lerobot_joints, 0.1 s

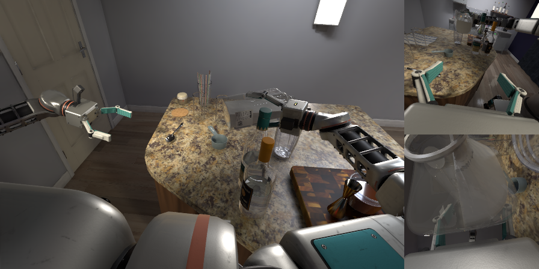R joints 73 70 -76 77 -27 62 -22, 671 -387 236, 50 86 -11, 3 -14 -99, 100. L joints 68 43 -68 86 -56 67 -92, 585 74 182, -5 -96 -26, -100 5 0, 143. Torso joints 327. Camera 7 -291 590, 80 10 -59, 12 -99 0
{"right_j1.pos": 72.9, "right_j2.pos": 69.6, "right_j3.pos": -76.3, "right_j4.pos": 76.8, "right_j5.pos": -26.6, "right_j6.pos": 61.6, "right_j7.pos": -22.5, "right_grip.pos": 70, "left_j1.pos": 67.9, "left_j2.pos": 43.2, "left_j3.pos": -68.3, "left_j4.pos": 86.3, "left_j5.pos": -56.3, "left_j6.pos": 66.5, "left_j7.pos": -91.8, "left_grip.pos": 100, "t1.pos": 327.0}

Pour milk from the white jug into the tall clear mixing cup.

{"right_j1.pos": 73.1, "right_j2.pos": 69.7, "right_j3.pos": -76.2, "right_j4.pos": 77.2, "right_j5.pos": -26.6, "right_j6.pos": 61.4, "right_j7.pos": -22.3, "right_grip.pos": 62, "left_j1.pos": 67.9, "left_j2.pos": 43.3, "left_j3.pos": -68.2, "left_j4.pos": 86.6, "left_j5.pos": -56.3, "left_j6.pos": 66.4, "left_j7.pos": -91.7, "left_grip.pos": 100, "t1.pos": 327.3}
